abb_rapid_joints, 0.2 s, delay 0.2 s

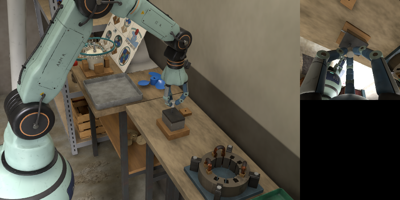R joints -19 19 101 -3 52 98, 444 159 978, -1 1 -100, 22 -98 -1, 14, tips 0 -15 146, 14 8 146, -13 7 146. Torso joints 255. Base. Camera 143 -825 1659, 18 81 -55, 98 -20 2
MoveAbsJ [-19.3,19.2,100.5,-3.1,52.3,98.2], vmax, fine, tool0;
g_MoveTo 14.3;
Set_thumb [0.0,-14.9,145.9];
Set_index [13.8,7.6,146.3];
Set_middle [-13.1,7.1,146.2];
Set_torso [255.0];
Set_base [0.0,0.0,0.0];

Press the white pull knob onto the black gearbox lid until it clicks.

MoveAbsJ [-19.4,20.0,100.9,-3.3,51.0,98.5], vmax, fine, tool0;
g_MoveTo 0.0;
Set_thumb [0.0,-7.4,142.2];
Set_index [3.7,1.8,140.7];
Set_middle [-2.3,1.2,140.4];
